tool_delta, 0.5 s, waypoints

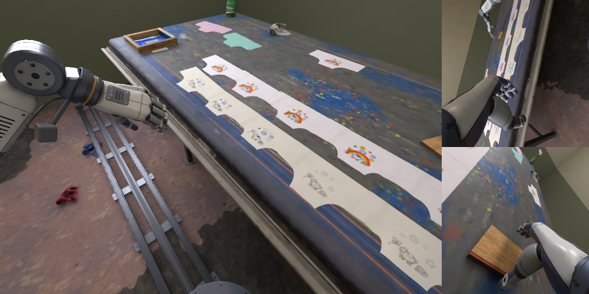R 740 403 394, 13 99 8, -31 -4 95, 96, tips 15 -17 121, 21 111 121, 4 111 123, -12 112 119, -29 109 99. L -189 326 355, 0 92 39, -100 0 -1, 50, tips 15 -14 124, 21 -79 125, 4 -79 126, -13 -80 122, -27 -82 110. Base. Head 0 49. Camera 458, 0 75 66, 100 0 0

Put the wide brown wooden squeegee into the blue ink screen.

R497499507500499501500t500501500i500499501m500499501r500499500l500499501 L500500500500500500501t500500500i500500500m500501500r500500500l500500500 B500500500
